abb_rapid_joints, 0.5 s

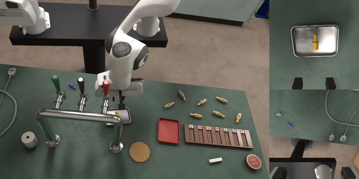R joints 5 -3 5 104 0 78 10, 600 -261 387, 0 0 -100, 0 -100 0, 80. L joints -13 41 40 96 -35 51 44, 711 124 111, 9 1 -100, 5 -100 0, 34. Camera 1227 52 943, -55 15 -82, 9 99 11
T_ROB_R: MoveAbsJ [5.0,-2.6,5.3,104.5,0.3,78.1,10.2], vmax, fine, tool0;
T_ROB_R: g_MoveTo 80.0;
T_ROB_L: MoveAbsJ [-13.2,40.6,40.1,95.5,-35.2,51.4,43.7], vmax, fine, tool0;
T_ROB_L: g_MoveTo 33.7;

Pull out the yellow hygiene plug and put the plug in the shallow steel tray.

T_ROB_R: MoveAbsJ [5.0,-2.6,5.3,104.5,0.2,78.1,10.2], vmax, fine, tool0;
T_ROB_L: MoveAbsJ [-15.2,36.3,41.9,98.8,-32.9,52.1,43.0], vmax, fine, tool0;
